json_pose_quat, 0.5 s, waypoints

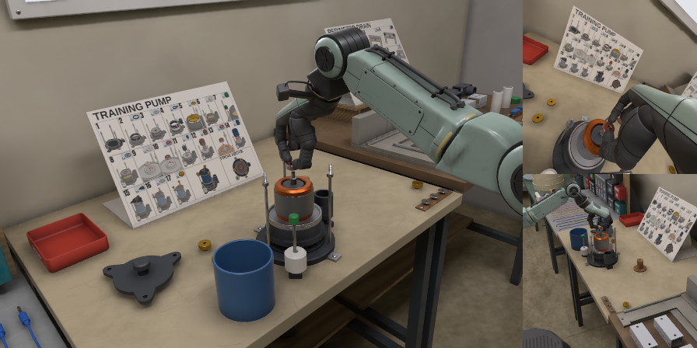R 539 39 182, -1 8 -100, 98 -21 -2, 9, tips 22 36 129, 25 74 131, 8 54 76, -13 52 68. Base. Camera -97 508 516, 78 -48 -40, -54 -84 -6
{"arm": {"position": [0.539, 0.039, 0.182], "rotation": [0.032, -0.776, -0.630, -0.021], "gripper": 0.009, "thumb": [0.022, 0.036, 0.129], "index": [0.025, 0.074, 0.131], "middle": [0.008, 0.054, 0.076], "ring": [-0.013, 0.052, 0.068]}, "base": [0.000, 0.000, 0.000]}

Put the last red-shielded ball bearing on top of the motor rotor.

{"arm": {"position": [0.540, 0.038, 0.168], "rotation": [0.032, -0.773, -0.633, -0.021], "gripper": 0.000, "thumb": [0.023, 0.047, 0.124], "index": [0.025, 0.064, 0.127], "ring": [-0.013, 0.051, 0.068]}, "base": [-0.001, 0.000, 0.000]}
